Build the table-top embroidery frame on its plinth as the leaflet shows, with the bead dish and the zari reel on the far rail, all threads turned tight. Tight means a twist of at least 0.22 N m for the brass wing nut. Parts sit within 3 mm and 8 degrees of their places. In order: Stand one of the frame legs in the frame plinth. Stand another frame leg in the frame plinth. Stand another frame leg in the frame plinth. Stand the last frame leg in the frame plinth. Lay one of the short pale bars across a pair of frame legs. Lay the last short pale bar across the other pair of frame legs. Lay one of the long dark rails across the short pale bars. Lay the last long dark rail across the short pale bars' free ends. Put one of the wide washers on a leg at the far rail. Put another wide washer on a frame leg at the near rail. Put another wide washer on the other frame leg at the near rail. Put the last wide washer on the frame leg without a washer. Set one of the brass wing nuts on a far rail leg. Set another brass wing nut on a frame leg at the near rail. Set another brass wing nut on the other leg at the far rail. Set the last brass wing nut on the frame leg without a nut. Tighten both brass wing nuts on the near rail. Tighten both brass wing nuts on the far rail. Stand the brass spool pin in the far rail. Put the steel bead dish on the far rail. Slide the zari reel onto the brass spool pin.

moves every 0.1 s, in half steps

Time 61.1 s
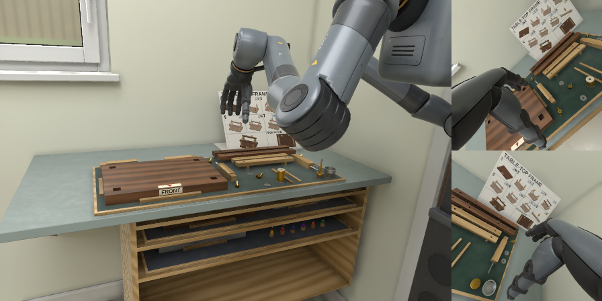C517 R595540529500600500475500597096t517487622i529606624m506607625r482607621e666536461 L511541477500600501524501403096t517513622i529394623m506393625r482393621e534521370

hold
R500504500 L500504500
R500516500e500516500 L500516500e500516500
R500532500e500534500 L500532500e500534500
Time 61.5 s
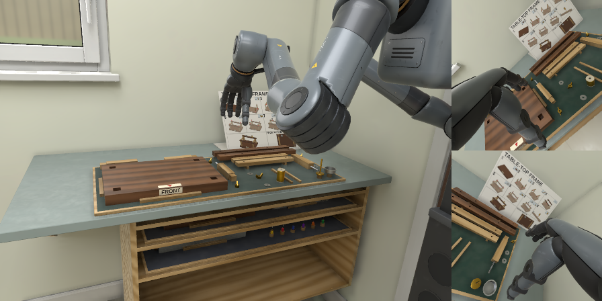C517 R595543529500600500476500597096t517487622i529606623m506607625r482607621e666537460 L512544477500600501524501403096t517513622i529394623m506393625r482393621e535522370

R500544500e501544499 L500546500e501544499
R500552500e504544496 L500552500e503542497
R500550500e503544497 L500550500e503542497
R500544500e501542499 L500544500e501542499
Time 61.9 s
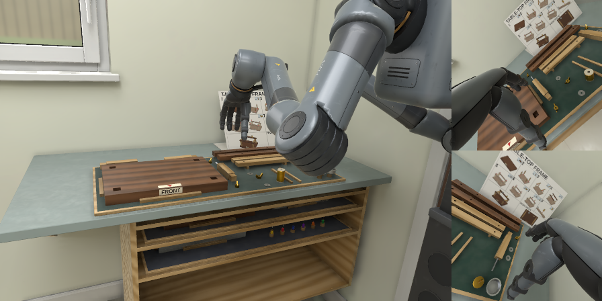C517 R595554529500600500476500597096t517487622i529606623m506607625r482607621e667547460 L511554477500600501524501403096t517513622i529394623m506393625r482393621e535531370

R500538500e500540500 L500538500e500542500
R500540500e500540500 L500538500e500540500
R500538500e500540500 L501538501e500540500
R500538500e500540500 L501538501e500540500
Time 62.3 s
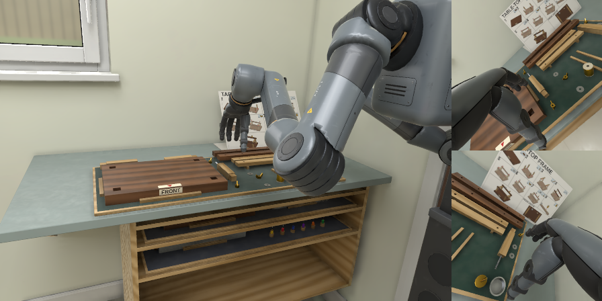C517 R595562529500600500476500597096t517487622i529606623m506607625r482607621e666556460 L512563477500600501524501403096t517513622i529394623m506393625r482393621e535540370

R500536500e499540501 L500534500e499540501
R500526500e496538504 L500524500e494538503
L500512500
hold
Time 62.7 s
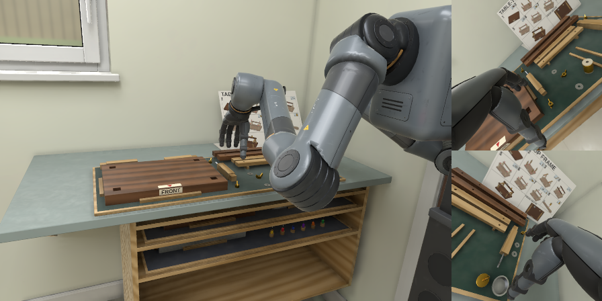C517 R594566529500600500475500597096t517487622i529606623m506607625r482607621e666563461 L511567478500600501524501403096t517513622i529394623m506393625r482393621e534548370

hold
hold
hold
B498500500
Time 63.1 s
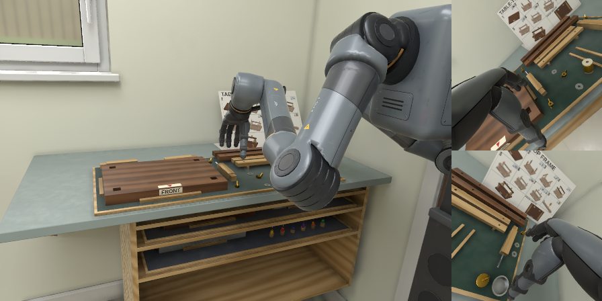C517 R595567529500600500475500597096t517487622i529606623m506607625r482607621e666562461 L511567477500600501524501403096t517513622i529394623m506393625r482393621e534547370

B490500500
B475500500
B460500500
L504494487 B451500500
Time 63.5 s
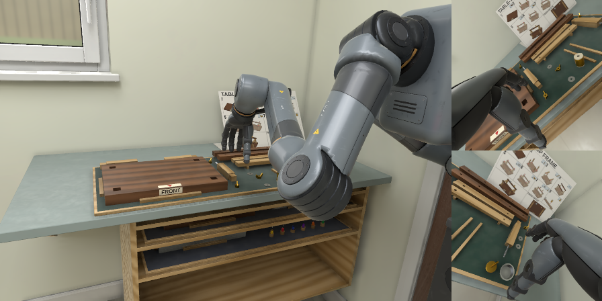C517 R597567518500600500476500597096t517487622i529606623m506607625r482607621e668562451 L514567466500600500524500403096t517513622i529394623m506393625r482393621e537547361

B449500500
B454500500
B466500500
B482500499
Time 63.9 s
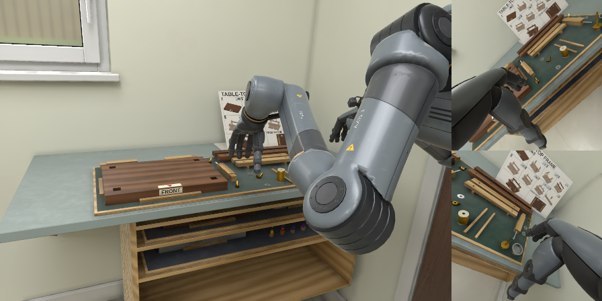C517 R602566499499600501476499597096t517487622i529606623m506607625r482607621e673562433 L519567447500600501524502403096t517513622i529394623m506393625r482393621e541547342

B496500502
B504500510
B507500522
L499500499e510512507 B510500533
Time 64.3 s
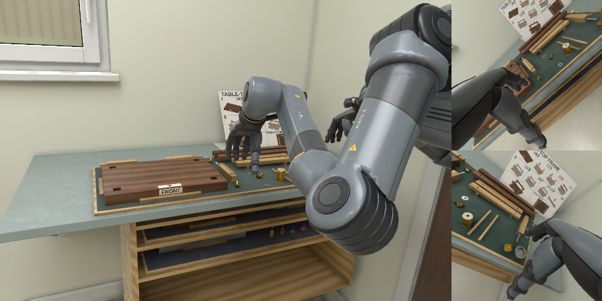C517 R597567501499600500472500596096t517487622i529606623m506607625r482607621e671562434 L516567446500600501528501404096t517513622i529394623m506393625r482393621e542547340

Le517518509 B512500542
L499500499 B514501550
R498500501 Le511510506 B516501558
L497502500 B518501564
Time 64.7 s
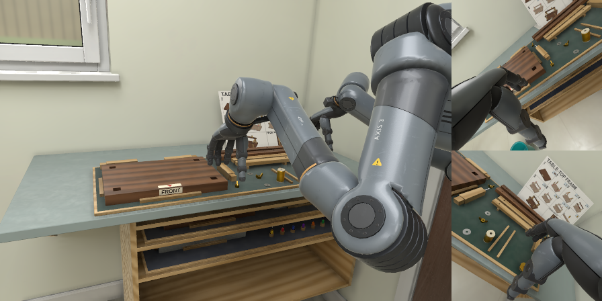C517 R579566500499600500459499591096t517487622i529606623m506607625r482607621e661563445 L506567434500600501540501408096t517513622i529394623m506393625r482393621e549550335

R497500500 Le510508507 B520501568
B522502574
B523502579
Le505506506 B523502581
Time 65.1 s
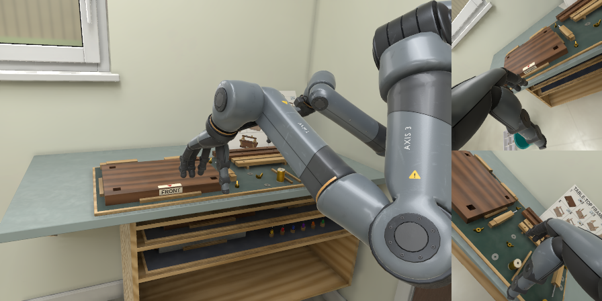C517 R546566493499600500438500579096t517487622i529606623m506607625r482607621e642562458 L492567412499600501561501421096t517513622i529394623m506393625r482393621e558551328

B523502581
R499500498 B524502582
B523502580
B523502578
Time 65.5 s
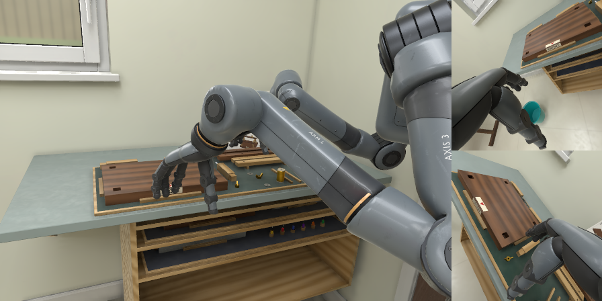C517 R517567478500600500421500561096t517487622i529606623m506607625r482607621e618562468 L484567386499600501579501438096t517513622i529394623m506393625r482393621e569552322

B522502574
R502500500 B520502569
B518501562
Le498494492 B516501555
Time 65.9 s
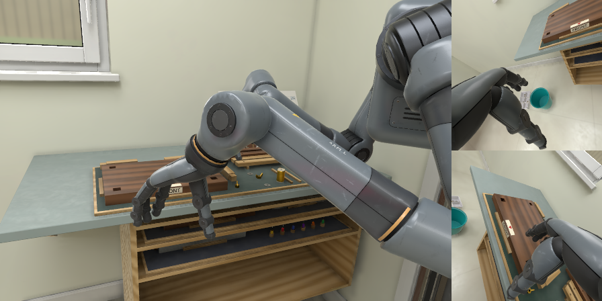C517 R498567463500600500411500546096t517487622i529606623m506607625r482607621e597562471 L482567367499600501589501453096t517513622i529394623m506393625r482393621e579552319

R502498502 B514501548
Le499492488 B512501541
L500498502 B509501531
Le498492488 B506501521
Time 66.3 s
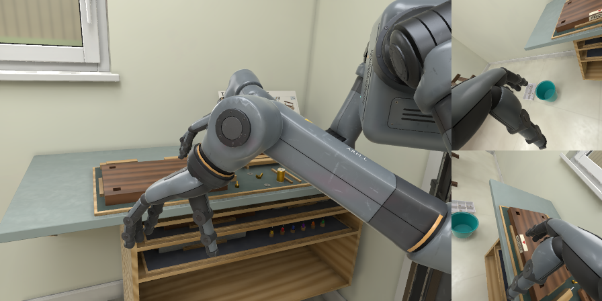C517 R486567450500600500406500534096t517487622i529606623m506607625r482607621e583562472 L483567352499600500594501466096t517513622i529394623m506393625r482393621e585550316

L502498502 B503501511
R504500503 L502500502e499480475 B502501501
B506501488
B512500473
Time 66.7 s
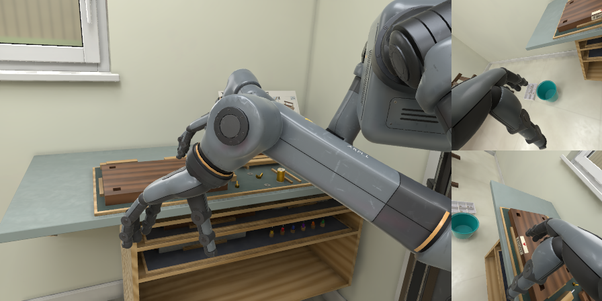C517 R485566452499600500406499534096t517487622i529606623m506607625r482607621e581563472 L481567354499600501594501465096t517513622i529394623m506393625r482393621e584547312

R495502503 L495502503e499512514 B519500457
L495502507e498508510 B525499445
R497502506 Le498500500 B530499434
B533498425
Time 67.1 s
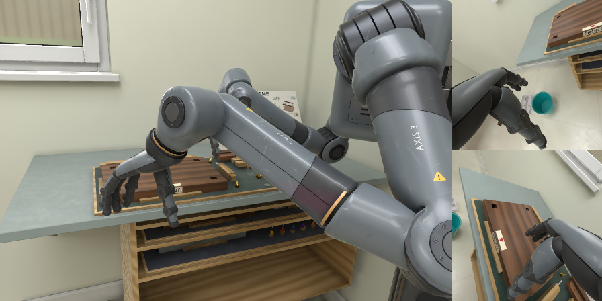C517 R483567475500600500413500548096t517487622i529606623m506607625r482607621e581563479 L464567379499600501587501451096t517513622i529394623m506393625r482393621e562548321

R502500502 L500498502 B535497420
B536497418
B536497421
R502500502 B535497425
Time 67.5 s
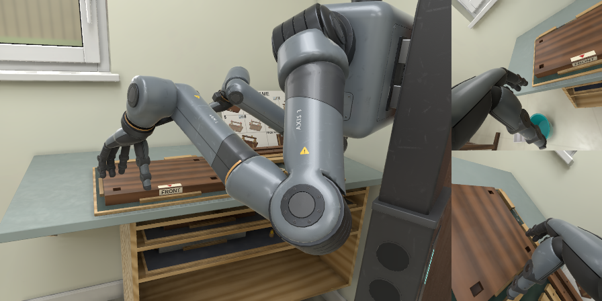C517 R488567507500600500426500567096t517487622i529606623m506607625r482607621e585563488 L447567418499600501574501432096t517513622i529394623m506393625r482393621e529548339

B532497430
B528498439
Le498494494 B524498451
R501498496 B518499464
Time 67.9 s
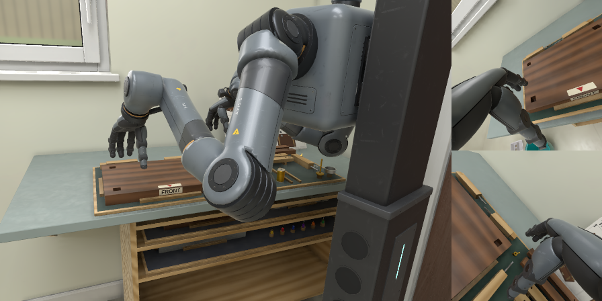C517 R496567530499600500438500579096t517487622i529606623m506607625r482607621e589563495 L441567449499600501561501421096t517513622i529394623m506393625r482393621e507548358

L502500495 B511499478
L501500493
R500496496
hold
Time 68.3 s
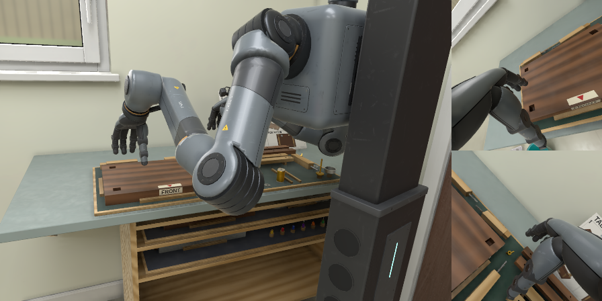C517 R498567533499600500440500580096t517487622i529606623m506607625r482607621e590563497 L441567454500600501559501419096t517513622i529394623m506393625r482393621e503547363

hold
hold
hold
hold
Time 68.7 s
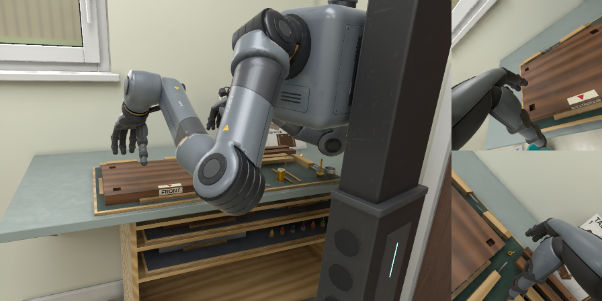C517 R497567533500600500440500580096t517487622i529606623m506607625r482607621e589563497 L440567453500600501559501420096t517513622i529394623m506393625r482393621e503547363

hold
B500500500
Lr500502501
Lr502525501
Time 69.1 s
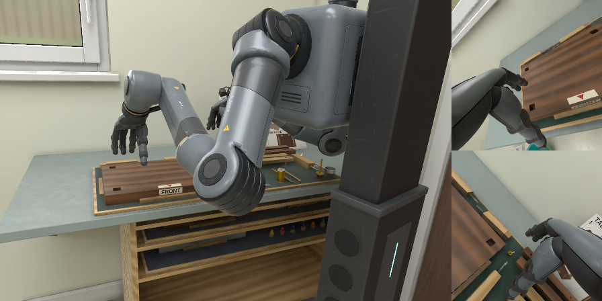C517 R497567533500600500440500580096t517487622i529606623m506607625r482607621e589563497 L440567453499600501559501420096t517513622i529394623m506393625r482395622e503547363

Lr505554485
Lr504558459
Lr502537448
hold
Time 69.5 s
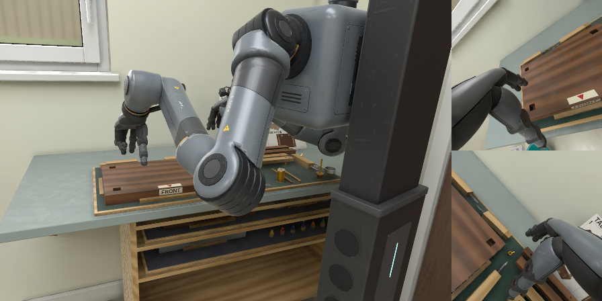C517 R497567533499600500440500580096t517487622i529606623m506607625r482607621e589563497 L441567453499600501559501420096t517513622i529394623m506393625r487459576e503547363

hold
Lr500500495
L500496504t500497501i500503501m500503500
L493484520495502504500t500492502i499508501m500509500
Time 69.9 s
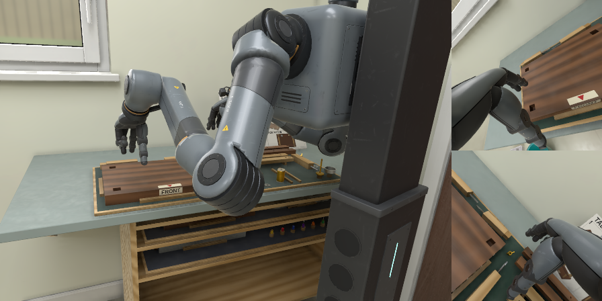C517 R497567533499600500440500580096t517487622i529606623m506607625r482607621e589563497 L440566454499600500559501419096t517511622i529396624m506395625r487459567e503547363

L483474542490506507500t500488502i499511501m500512500
L471476571485508511500t500490501i499512500m500512500
L464484594482510514500t500489500i499511500m500512500
L459494609481512517500t500491500i499511500m500512500
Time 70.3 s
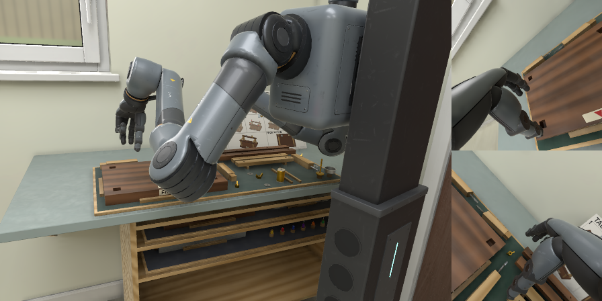C517 R497567533499600500440499580096t517487622i529606623m506607625r482607621e589563497 L434562470490599489554496416069t517497624i527412625m506411625r487459567e483547374

L459502613483512516500t500490500i499512500m500512500
L459510613483512516500t500490500i499511500m500512500
L459518613484512518500t500491500i499511500m500511500
L459524613484512518500t500491500i500505500m500505500
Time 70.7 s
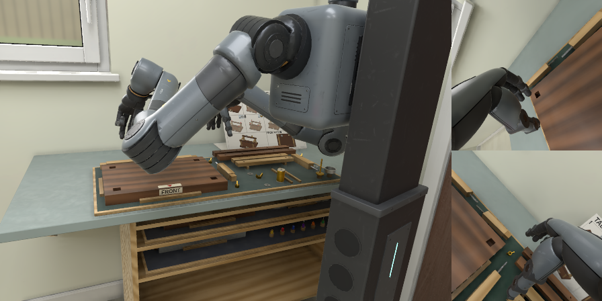C517 R497567533499600500440499580096t517487622i529606623m506607625r482607621e589563497 L425564490479595478549491413046t517487624i526424625m506424625r487459567e465544397

L461532612484512518500t500502500i500501500m500501500
L462540610485512517500t500493499i500505499m500505499r500500499
L464550604488512518500t500498500i500502500m500502500r500501500
L468562594488512518500t500495500
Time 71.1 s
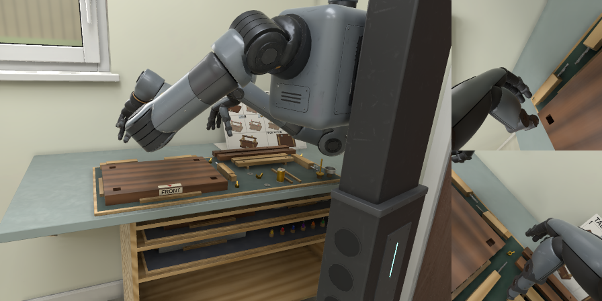C517 R497567533499600500440499580096t517487622i529606623m506607625r482607621e589563497 L415573516464588468543485411036t517481624i526429625m506429624r487460567e460540420

L474570578489512515500t500493499i500502500m500502500r500500499
L484572555494508511500t500498500i500499500m500499500r500499500
L494566531497506508500i500499500m500499500
L500540511r500500501
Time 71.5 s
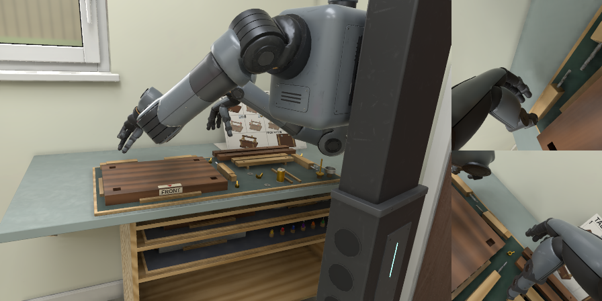C517 R497567533500600500440500580096t517487622i529606623m506607625r482607621e589563497 L411587526456582464540482410034t517478624i526428625m506428625r487459567e463540434

L503516501
hold
hold
hold
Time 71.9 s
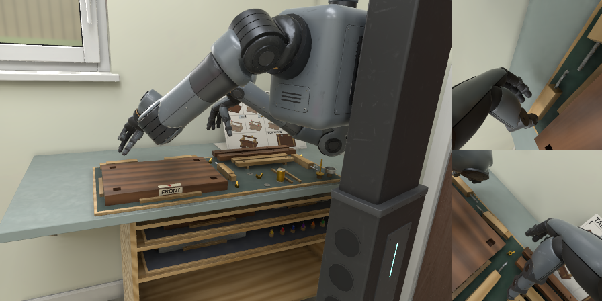C517 R497567533499600500440500580096t517487622i529606623m506607625r482607621e589563497 L411588526456583465539483410034t517478624i526428625m506428625r487460567e463540434

L501504502
L501524502
L499544503502500499500
L498550501
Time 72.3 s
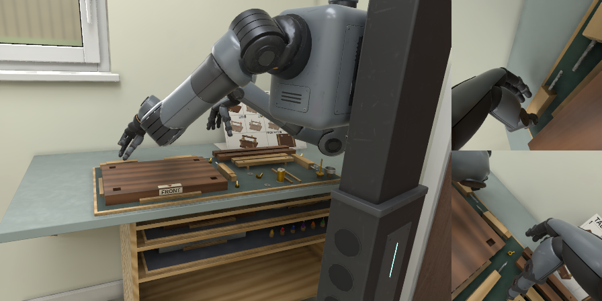C517 R497567533499600500440500580096t517487622i529606623m506607625r482607621e589563497 L411594526456583466540483410034t517479624i526428625m506428625r487460567e464541435

L500540500
L503522501
L500506500
hold
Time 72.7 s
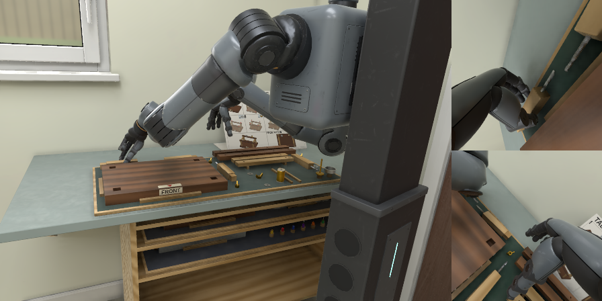C517 R497567533499600500440499580096t517487622i529606623m506607625r482607621e589562497 L411598527456583466540484410034t517479624i526428625m506428625r487460567e466542436

hold
Lt500496500i500502500m500503500
Lt500494500i499508500m500508500
Lt500497500i499510500m500511500
Lt500493498i500502499m500501499r500500499
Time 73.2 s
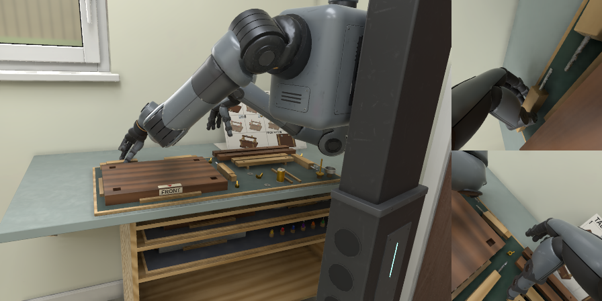C517 R497567533499600500440500580096t517487622i529606623m506607625r482607621e589563497 L411598527456583466539484410025t517475624i525434625m506435625r487460567e466542436

Lt501483495i500504498m500502497r500500497
Lt502478493i500505497m500503497
Lt502483495r500500497
Lt503483495i499510497m500509497r500500497
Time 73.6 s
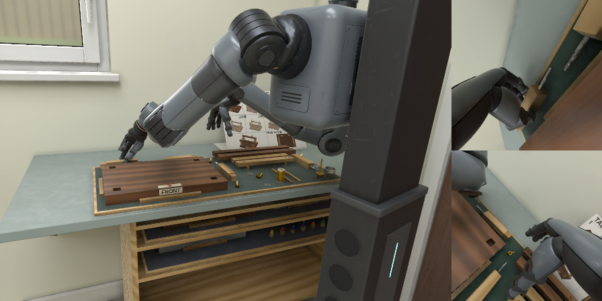C517 R497567533499600500440500580096t517487622i529606623m506607625r482607621e589563497 L411598526456583466539484410021t516470622i525432624m506433623r487460564e466542436

Lr500500497
Lr500500497
Lr500500497
L500496500
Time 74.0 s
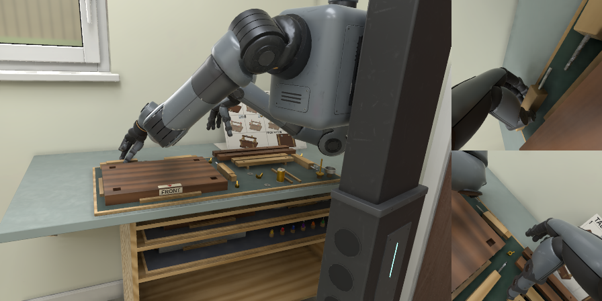C517 R497567533500600500440500580096t517487622i529606623m506607625r482607621e589563497 L411598527456583466539484410021t517471623i525433624m506434623r487460560e466542436

L500474500500498500500i499510498r500499497
L499450498501494497500
L496432491509480485500
L494426481518464471500t503482495i499511497r500499499
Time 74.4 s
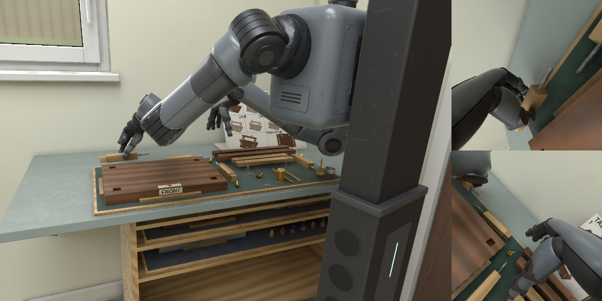C517 R497567533500600500440500580096t517487622i529606623m506607625r482607621e589563497 L411589526462586466544484412021t517471623i525433624m506434623r487459557e464541435

L491436473526454463500t503479493i499513496m500510496
L490452467531450461500t503476492i499514496m500511496r500499499
L491462465535448464500t503475491i499515496m500512496r500499500e499510468
L491466463538448467500t504474491
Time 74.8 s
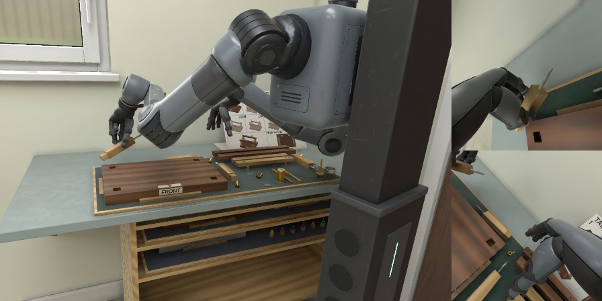C517 R497567533499600500440500580096t517487622i529606623m506607625r482607621e589562497 L410578520498598480569487429021t516471623i525433624m506434624r486457556e463542430

L491470463542450471500m500513495
L494476461544450475500
L497480462546450481500
L497484462548452484500
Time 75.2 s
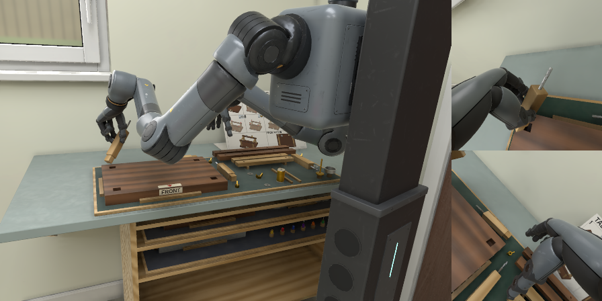C517 R497567533500600500440500580096t517487622i529606623m506607625r482607621e589562497 L409572513518597516589491455020t517470623i525433625m506434624r486457557e469549420

L499488461550452490500
L501490461552450493500
L501492462552450500500
L503494466552452504500
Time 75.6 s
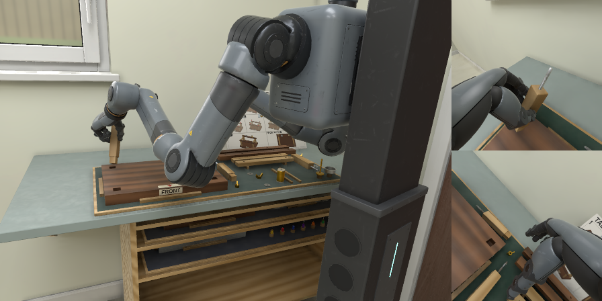C517 R497567533500600500440500580096t517487622i529606623m506607625r482607621e589562497 L408569505510582557599497488020t517470623i525433625m506434624r486457557e485560410

L505500470549454508500e601536481
L506506474544458512500e584524478
L505512481535464511500e567514483
L504512490528474510500e551508498
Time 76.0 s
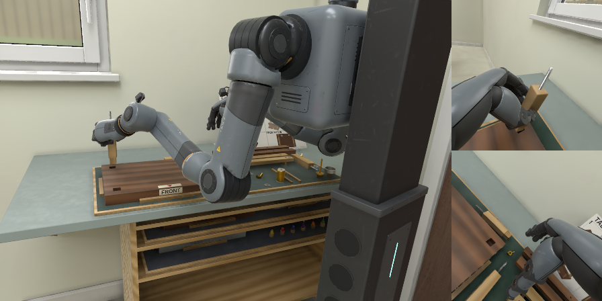C517 R497567533500600500440500580096t517487622i529606623m506607625r482607621e589563497 L408569499483559579598502519020t517470623i525433625m506434624r486457557e503566406

L504510500t504477492i499514496m500511496
Lt504476491i499515495m500512495
L501500502t503482495i499511497m500508497
L500500500500500500500
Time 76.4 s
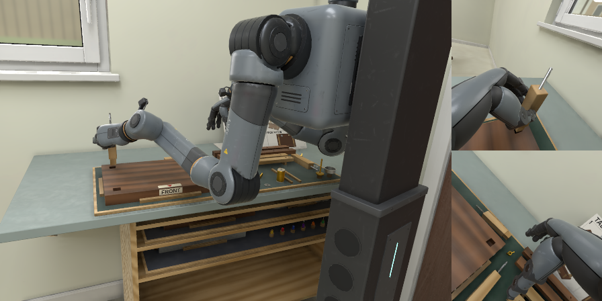C517 R497567533500600500440500580096t517487622i529606623m506607625r482607621e589562497 L408571500478554581597503525021t517471623i525433625m506434624r486457557e507566406

hold
L498504501501496502500e504502505
L497508503499492503500e504502509
L500508504499494503500e503500507
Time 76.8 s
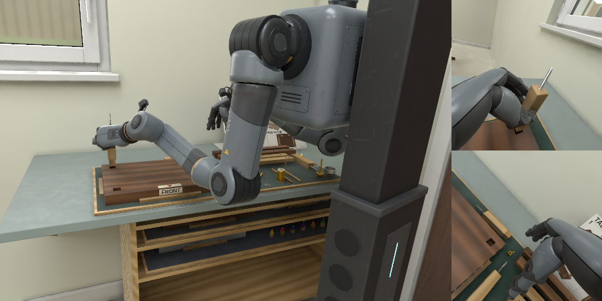C517 R497567533500600500440500580096t517487622i529606623m506607625r482607621e589563497 L408572500475553581596504528021t517471623i525433625m506434624r486457557e508566407

hold
hold
hold
hold
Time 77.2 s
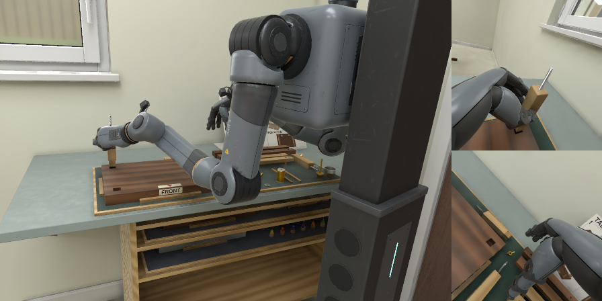C517 R497567533499600500440500580096t517487622i529606623m506607625r482607621e589562497 L408572500473553580596505528021t517471623i525433625m506434624r486457557e508566408

L499500498501500497500
L498500496501498497500e489498489
L499504498e486498487
L499510498e488498488
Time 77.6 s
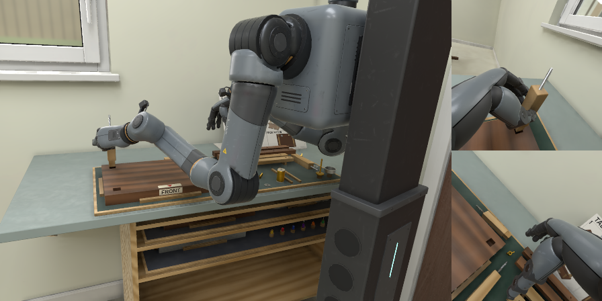C517 R497567533500600500440500580096t517487622i529606623m506607625r482607621e589563497 L407572500473553580596504529021t517471623i525433625m506434624r486457557e506566406

L500512500e490498487
L502512499e491498489
L502508499
hold
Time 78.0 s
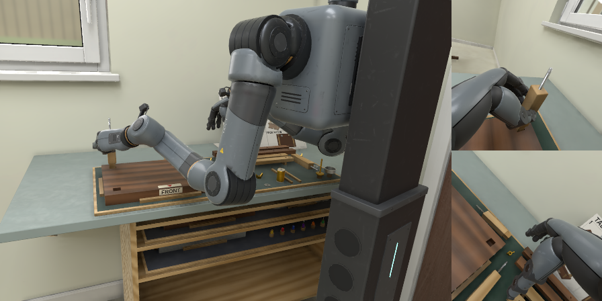C517 R497567533500600500440500580096t517487622i529606623m506607625r482607621e589563497 L407575499473553580596504529021t517471623i525433625m506434624r486457557e505566404

L500500500
hold
L500500500
L500508500e496498495
L500518500e493496490
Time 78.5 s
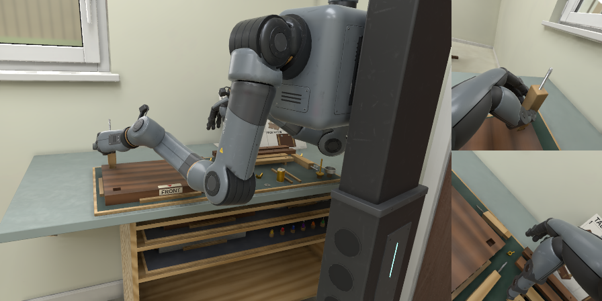C517 R497567533499600500440500580096t517487622i529606623m506607625r482607621e589563497 L407576500473553580596503529021t517471623i525433625m506434624r486457557e505566404

L502522499e493496490
L501522497e494498492
L500512500
L500504500
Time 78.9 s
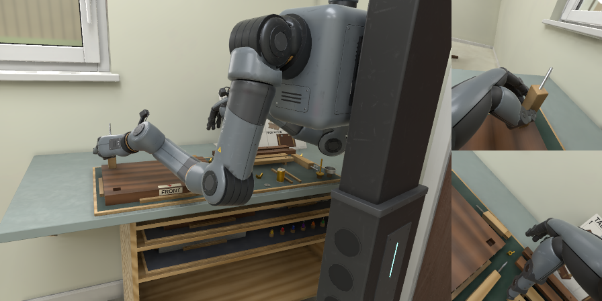C517 R498567533499600500440500580096t517487622i529606623m506607625r482607621e589562497 L408579500473553580596504529021t518471623i525433625m506434624r486457557e503565402

L500504500499500498500t502479493i499513496m500509497
Lt502476491i499514495m500510496
Lt503474490i499516495m500512495
Lt502480494i499512497m500509497
Lt501493498i500504499m500503499
Lt500501500i500499500m500499500
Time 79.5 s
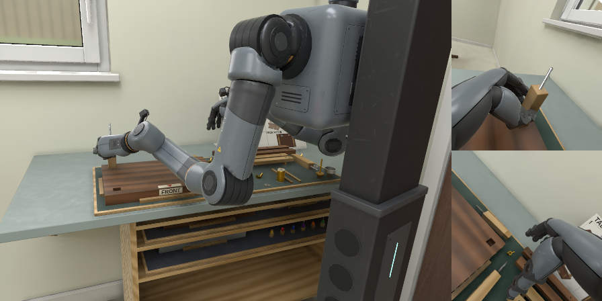C517 R498567533499600500440500580096t517487622i529606623m506607625r482607621e589562497 L408579500474553580596503529022t517471623i525432625m506434624r486457557e503565402

Lt500502500i500499500m500499500
Lt500502500i500498500m500498500
Lt500502500i500498500m500498500
Lt500506500i500495500m500494500r500501502
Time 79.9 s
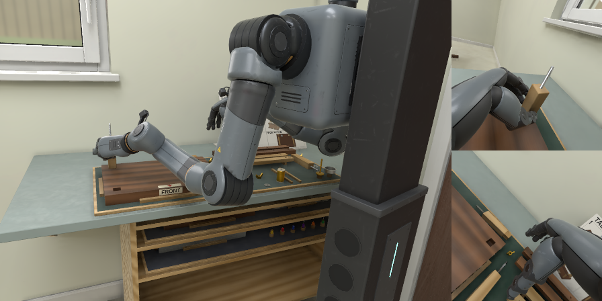C517 R497567533500600500440500580096t517487622i529606623m506607625r482607621e589563497 L407580500474554580596503529027t518474623i526430625m506431624r486457557e503565402

Lt500510500i501492500m500492500r500501505
Li501494500m500493500r500502506
Lt499505500r500502506
Lr500501505
